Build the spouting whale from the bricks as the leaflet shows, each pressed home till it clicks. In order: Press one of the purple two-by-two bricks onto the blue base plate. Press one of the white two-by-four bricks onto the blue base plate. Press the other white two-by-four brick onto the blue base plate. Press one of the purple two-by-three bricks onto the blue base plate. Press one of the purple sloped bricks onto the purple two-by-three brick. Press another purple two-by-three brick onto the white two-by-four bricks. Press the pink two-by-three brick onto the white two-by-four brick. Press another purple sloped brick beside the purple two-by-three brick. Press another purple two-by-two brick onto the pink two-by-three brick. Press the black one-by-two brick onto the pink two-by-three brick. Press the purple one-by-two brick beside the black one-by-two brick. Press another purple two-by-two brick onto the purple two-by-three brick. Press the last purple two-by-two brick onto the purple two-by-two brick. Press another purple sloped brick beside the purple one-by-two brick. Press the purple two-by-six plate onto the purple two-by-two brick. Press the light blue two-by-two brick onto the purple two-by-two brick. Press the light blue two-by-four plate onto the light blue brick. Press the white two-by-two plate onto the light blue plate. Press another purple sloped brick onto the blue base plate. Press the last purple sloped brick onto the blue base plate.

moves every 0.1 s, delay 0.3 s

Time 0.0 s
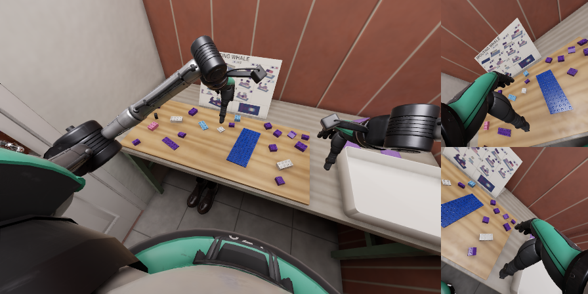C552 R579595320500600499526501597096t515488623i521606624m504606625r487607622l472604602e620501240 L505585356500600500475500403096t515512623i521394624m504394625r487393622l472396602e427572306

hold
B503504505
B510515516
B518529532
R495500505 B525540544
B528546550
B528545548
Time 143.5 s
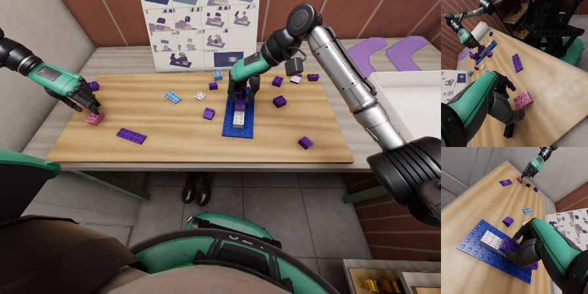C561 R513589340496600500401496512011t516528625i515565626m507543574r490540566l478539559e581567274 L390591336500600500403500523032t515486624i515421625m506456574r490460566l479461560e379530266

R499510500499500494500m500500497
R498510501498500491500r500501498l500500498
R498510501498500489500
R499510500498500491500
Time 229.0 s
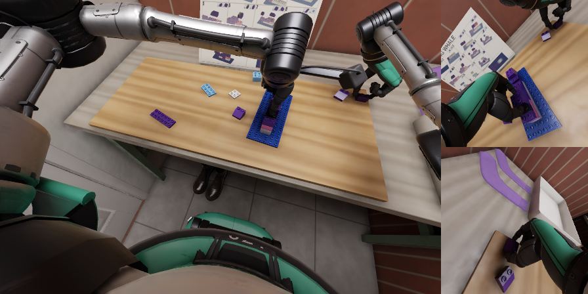C561 R617599353501600500594499466017t515524625i515569626m506544574r490540566l478539560e591554276 L536581330497600501460500408022t516480624i515430625m506455563r490457556l478458551e442525316

R495483498500493500500t502523492i503477492 L444503505499504500500m500499504r500502503
R492480497500488500500t502522493i503478493m500500497r500500497l501500497 L441507505498504500500r500501503l500499503e438505476
R490481495500483500500t502523493i504477493m500500497r500500497 L442508504498504500500m500500501l500500502e440505470
R487484494500481500500m500500497r500500497l500500498 L443508505498505501500r500499502e444507465
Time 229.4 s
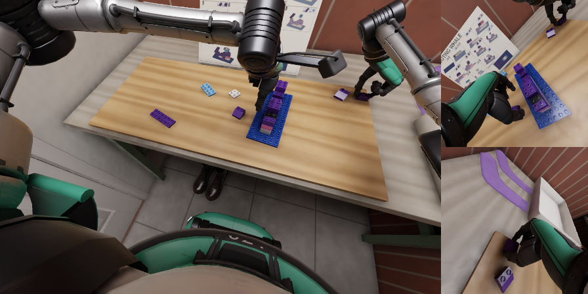C561 R616597353500600500595500468015t515526625i515567626m506544573r490540565l479539558e591554275 L524577330498600500457499409032t515486624i515421625m506457572r490460561l479461556e429523313

R485486494500481500500m500500497r500500497l500500498 L442507505499505501500e446508458
R483489493500481500500 L441507505499504500500
R482490493500480500500m500500497r500501497l500501498 L441507505498504500500
R481493492499480500500e515502486 L442508505498504501500r500500501
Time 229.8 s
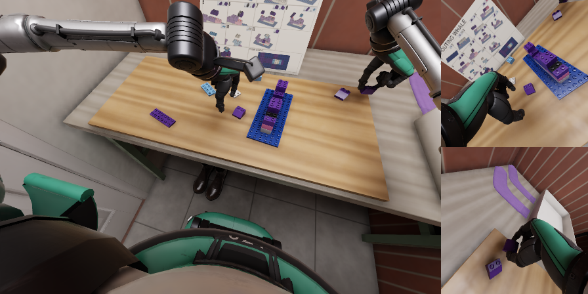C561 R611588351501600500600499493014t515526624i517567626m506544569r490540560l479539555e600556269 L497581333497600498451497413032t515486624i515421625m506456574r490460565l479461559e398526297

R481494492499481501500t503523493m500500497l500501498e513501487 L443507506499504501500
R481495492500481501500e512501487 L442508506499504501500
R481494493500481500500m500501498r499501499l500501499 L444508505499504501500
R480496492500481500500 L453510504499504501500
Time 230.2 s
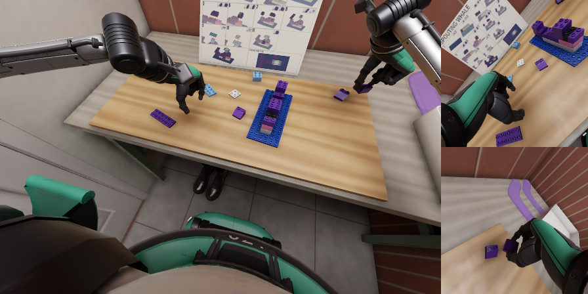C561 R605585349501600500598499518014t515526624i517567626m506544566r490540558l479540553e604557264 L475584334498600497446496416032t515486624i515421625m506456574r490460566l479461559e385529281

R480496492500481500500 L466511503499503500500
R481496492500481501500r500502499l500501500 L480511502499502500500
R481496493499480500500 L491509501
R481496493499480500500 L498505500
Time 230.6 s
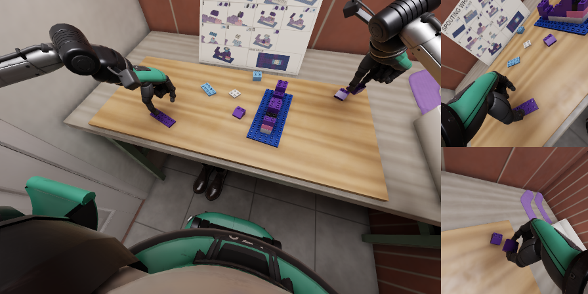C561 R596583345501600501588499547014t515526624i517567626m506545563r490541557l478541551e610558257 L451588336497600496441495419032t515486624i515421625m506456574r490460566l479461559e377532260

R480496492500481500500 L500502500
R480496492500481501500
R480496492500481501500
R481496492500481500500
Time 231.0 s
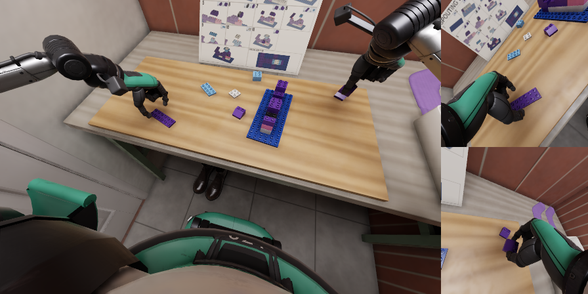C561 R588581341501600500572500570014t515526624i517567626m506545563r490543556l478542551e613558253 L447591336497600495440494420032t515486624i515421625m506456574r490460566l479461559e377532259

R481496492500481500500
R480496492500480500500t504523493e506495492
R481496493500482500500
R489496495500489500500
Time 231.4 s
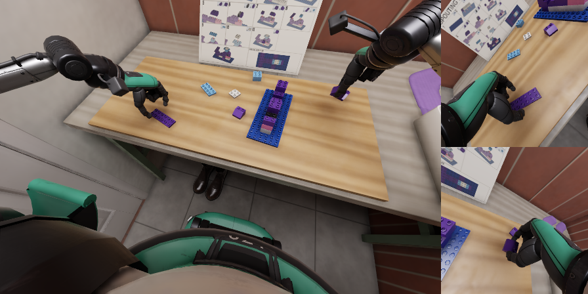C561 R581580339500600500553500585014t515526624i517567626m506545563r490543556l478542551e614558250 L448591336497600495440494420032t515486624i515421625m506456574r490460566l479461559e377532259

R496499498
R500500500500499501500 L500500500
hold
hold
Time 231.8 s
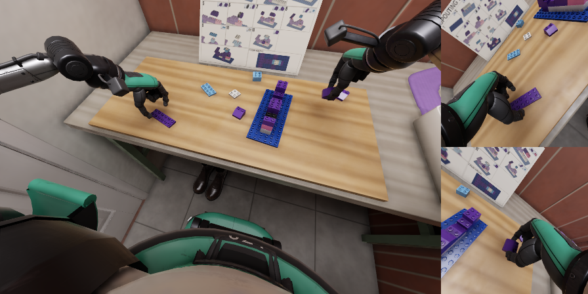C561 R574578336501600500531499595015t517526624i517567626m506545563r490543556l478542551e616557248 L448591336497600495440494420032t515486624i515421625m506456574r490460566l479461559e377532259

R492498497500492500500
R484496494500485500500
R480495492500481500500
R480495491500481500500
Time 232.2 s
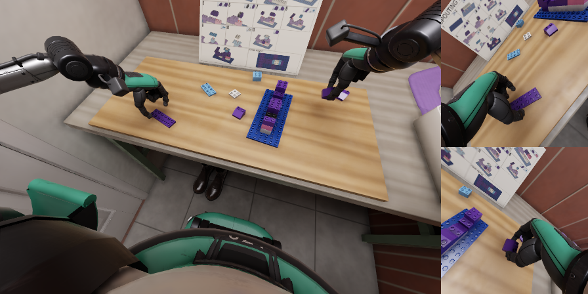C561 R574579336500600500530500595015t517526624i517567626m506545563r490543556l478542551e616557247 L448591336497600495440494420032t515486624i515421625m506456574r490460566l479461559e377532259

R480496492500480500500
R480496492500480500500
R481496492500481500500
R481495492500481500500
